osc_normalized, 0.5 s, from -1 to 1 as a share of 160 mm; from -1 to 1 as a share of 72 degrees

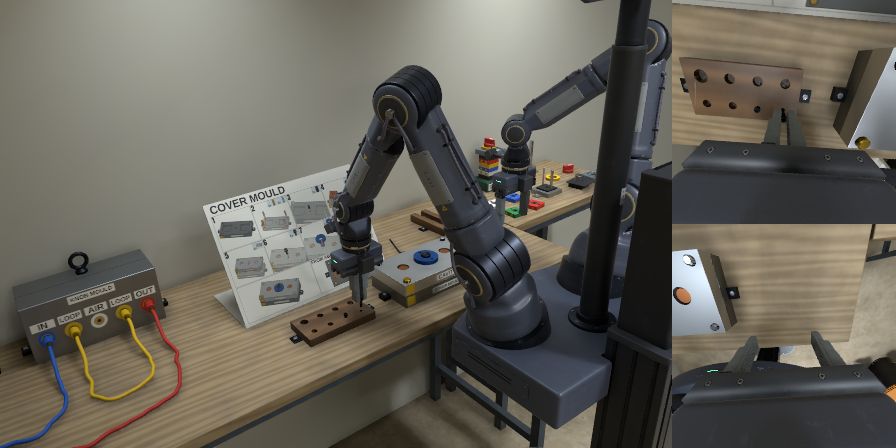R 319 -157 134, 0 0 -100, 1 -100 0, 77. L 350 308 60, 0 0 -100, 1 -100 0, 8. Base. Camera -566 901 732, 78 -47 -41, -54 -84 -7

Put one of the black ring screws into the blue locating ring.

[0.001, 0.000, 0.000, 0.000, 0.000, 0.000, -0.40, 0.147, -0.573, 0.246, 0.002, -0.001, 0.223, 1.00, 0.000, 0.000, 0.000]
